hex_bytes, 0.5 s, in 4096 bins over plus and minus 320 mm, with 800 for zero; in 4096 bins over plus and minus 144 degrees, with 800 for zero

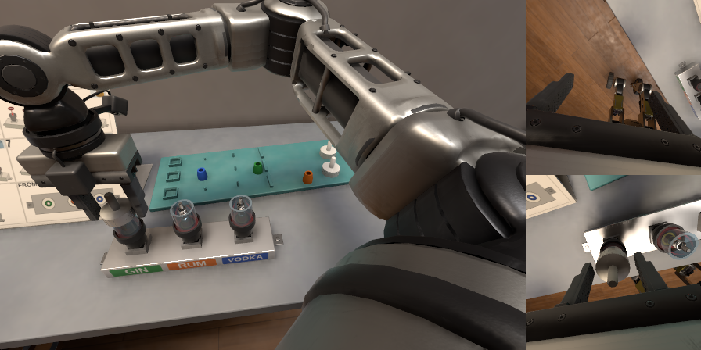R -225 272 235, 0 100 1, 100 0 9, 60. L -473 105 10, 0 100 0, 68 0 74, 110. Base. Head -47 41. Camera 1284, 0 65 76, 100 0 0

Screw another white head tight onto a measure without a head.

8038196C98017FF7EB752800800800800800800000800800800800800
